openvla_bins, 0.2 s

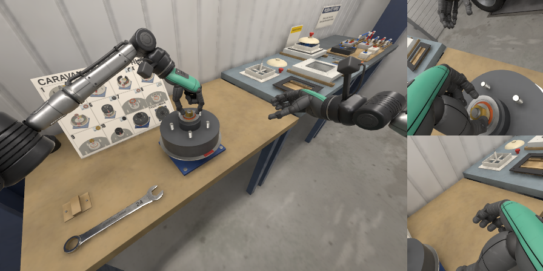R 220 -85 487, -75 20 62, 39 -63 67, 75, tips 15 2 125, 21 91 125, 4 92 126, -12 92 122, -28 93 108. L -44 -80 516, 1 72 69, -100 7 -5, 18, tips 15 -24 124, 16 -70 124, 6 -44 73, -10 -40 66, -21 -39 59. Base. Head 0 36. Camera 483, 0 -72 -69

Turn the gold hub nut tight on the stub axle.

128 128 128 128 128 128 198 128 128 128 128 128 128 128 128 128 128 128 128 128 128 128 128 127 129 128 107 109 0 129 112 124 129 143 124 128 128 125 128 128 126 128 127 125 128 128 128 128 128
